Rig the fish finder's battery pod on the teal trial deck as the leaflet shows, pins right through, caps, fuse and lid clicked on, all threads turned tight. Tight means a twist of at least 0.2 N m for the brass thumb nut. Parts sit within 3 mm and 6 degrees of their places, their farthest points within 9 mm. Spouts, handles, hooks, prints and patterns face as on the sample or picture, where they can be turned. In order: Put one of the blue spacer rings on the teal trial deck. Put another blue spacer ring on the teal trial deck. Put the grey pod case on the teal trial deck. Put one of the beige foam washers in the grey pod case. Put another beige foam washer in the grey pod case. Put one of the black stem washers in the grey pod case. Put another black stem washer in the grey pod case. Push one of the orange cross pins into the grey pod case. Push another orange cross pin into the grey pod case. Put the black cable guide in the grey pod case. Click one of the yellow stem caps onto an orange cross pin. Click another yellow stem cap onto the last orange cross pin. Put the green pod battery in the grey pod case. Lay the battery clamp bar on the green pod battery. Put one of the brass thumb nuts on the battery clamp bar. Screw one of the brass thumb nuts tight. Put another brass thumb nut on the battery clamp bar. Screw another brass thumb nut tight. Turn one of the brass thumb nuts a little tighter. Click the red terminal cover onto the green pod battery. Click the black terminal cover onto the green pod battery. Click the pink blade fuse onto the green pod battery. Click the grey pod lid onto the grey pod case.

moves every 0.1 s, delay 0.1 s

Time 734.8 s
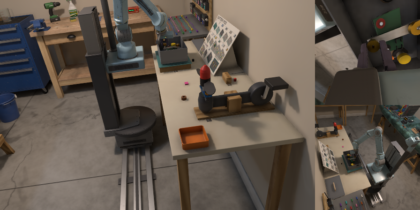C532 R492648682503594534600500491024e435542683

R500500500499500500500
hold
hold
R500503500
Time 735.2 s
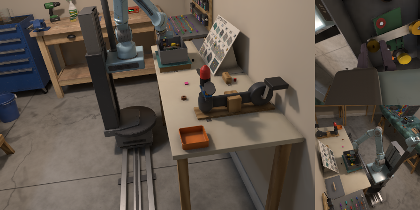C532 R492648682503594533600500491024e436542683

R500506500
R500506500
R500504500
R500502500
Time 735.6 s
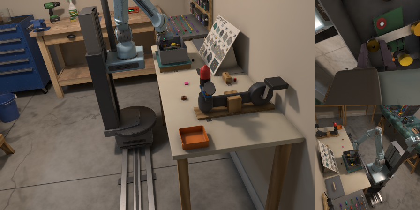C532 R492650682503594533600500491024e436543682

hold
hold
R500500500500500500510
R500500500500500500509
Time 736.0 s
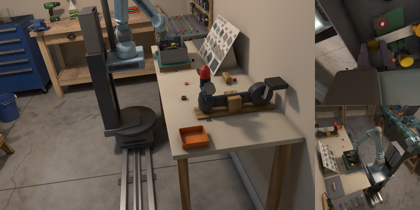C532 R492650682503594533600500491024e437543682

hold
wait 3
R499500500
R498499500
R498494500
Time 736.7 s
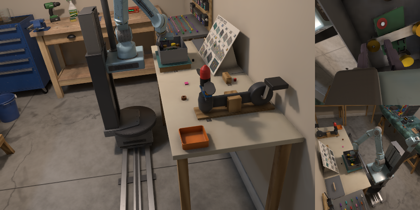C532 R492650682503594533600500491033e436543682

R499488500499499500500
R500489499494491500500
R500495498488483500500
R501499497484478499500
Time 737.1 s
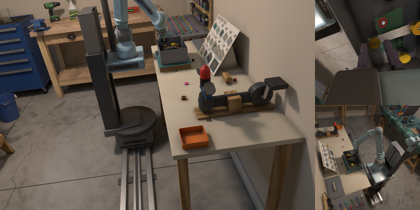C532 R491646682501596530600500496033e435541686

R501500497482476497500
R502503498485479496500
R501506499490486497500
R501510498495493498500
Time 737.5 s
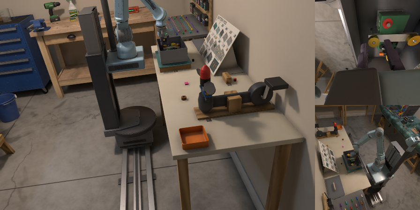C532 R491647681498600505595500530033e437538694

R500512499
R501508500
hold
R501500501
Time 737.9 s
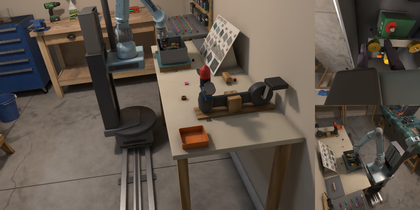C532 R492651680500600501593500536033e439538693

hold
hold
R500500503499522500467
R500500505499545500500
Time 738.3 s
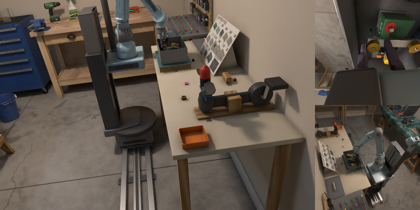C532 R492651680500600501595500532033e439538693

R501500507499553500500
R502500506500553500500
R503500506500553500500
R504500505499553500500
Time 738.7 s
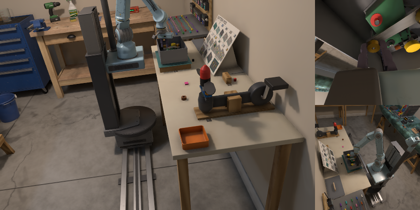C532 R492651683499600500589500455024e442537699

R505500504499553500500
R506500503499553500500
R506500502499553500500e506501504
R506500501499554500500
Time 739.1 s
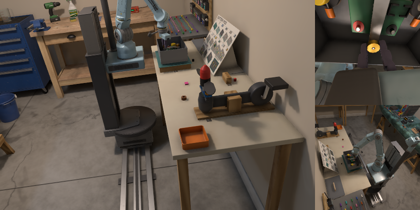C532 R494651684499600500530500404024e445537703

R507500500499554500500
R506500499499553500500
R506500498499552500500
R505500496499554500500
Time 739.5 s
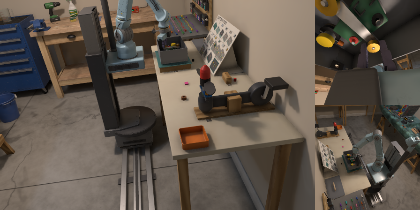C532 R496651684499600500451500413024e448537705

R505500495499555501500
R504500495499555501500
R502500494499556501500
R501500494499556501500
